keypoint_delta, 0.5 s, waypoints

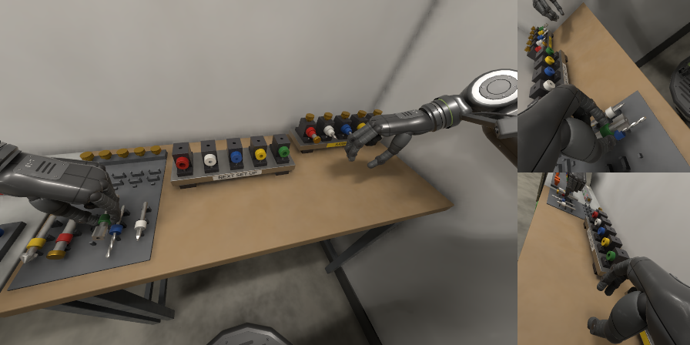R 273 264 316, -27 96 -6, -94 -25 22, 40, tips 15 19 125, 23 74 125, 6 75 125, -10 40 66, -21 39 60. L -262 303 157, 0 100 0, -97 0 -25, 4, tips 15 -34 124, 16 -62 125, 7 -44 64, -9 -41 57, -21 -40 52. Base. Head -15 31. Camera 361, 5 72 69, 100 -7 0

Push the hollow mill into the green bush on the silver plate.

R501501500504500499495498501t500500500i500500500m500500500r501500500l500500500 L614481537504500501495500499t502482493i502517493m500500499r499498499l500498499 B500500500
